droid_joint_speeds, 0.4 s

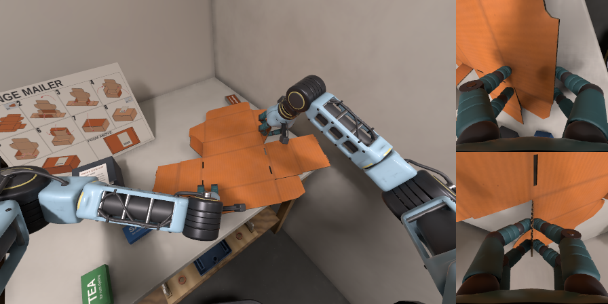R joints 53 37 -45 90 51 -80 -49, 622 -192 125, 46 17 -87, 3 98 21, 0, tips 18 -6 130, 19 7 130, -19 6 131, -19 -6 131. L joints 73 24 -103 122 35 -89 103, 402 19 36, 53 -1 -85, -85 2 -53, 58, tips 18 37 131, 19 -37 131, -19 -37 131, -19 37 131. Torso joints 651. Base. Head -6 48. Camera 132 -9 569, 66 -7 -75, -10 -100 0

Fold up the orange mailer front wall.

[-0.19, -0.01, -0.06, -0.09, -0.10, 0.25, -0.03, 1.00, 0.000, 0.000, 0.000, 0.000, 0.000, 0.000, 0.000, 0.000, 0.000, 0.000, 0.000, 0.000, 0.00, 0.00, 0.01, -0.02, 0.00, 0.01, -0.02, 0.48, 0.000, 0.000, 0.000, 0.000, 0.000, 0.000, 0.000, 0.000, 0.000, 0.000, 0.000, 0.000, 0.000, 0.000, 0.000, 0.000, 0.00, 0.00]
